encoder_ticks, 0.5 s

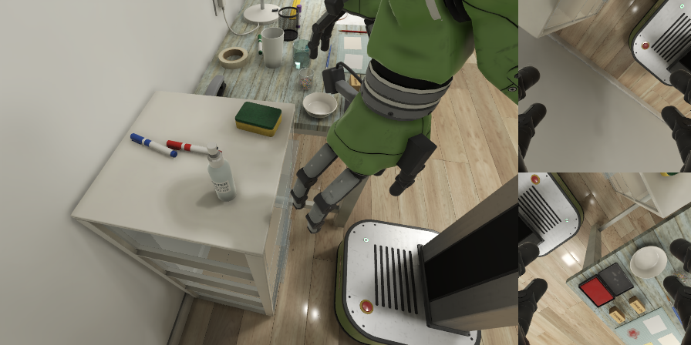R joints -13 -49 92 75 108 161 153, 379 -135 370, 2 -1 -100, 84 -53 3, 110, tips 18 -63 147, 18 63 147, -18 63 147, -18 -63 147. L joints -13 -51 87 83 106 159 158, 365 146 357, 4 5 -100, -80 -60 -6, 110, tips 18 63 147, 18 -63 147, -18 -63 147, -18 63 147. Torso joints 794. Camera 423 334 656, 18 -55 -82, -97 -22 -7
1905,1491,3098,2902,3272,3878,3789,110,18,-63,147,18,63,147,-18,63,147,-18,-63,147,1900,1468,3033,2991,3257,3861,3850,110,18,63,147,18,-63,147,-18,-63,147,-18,63,147,794

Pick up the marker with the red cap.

1844,1678,3006,2791,3337,3738,3624,78,18,-50,147,18,42,144,-18,42,144,-18,-42,144,1789,1501,2982,2892,3175,3692,3706,78,18,50,147,18,-42,147,-18,-42,147,-18,42,147,794
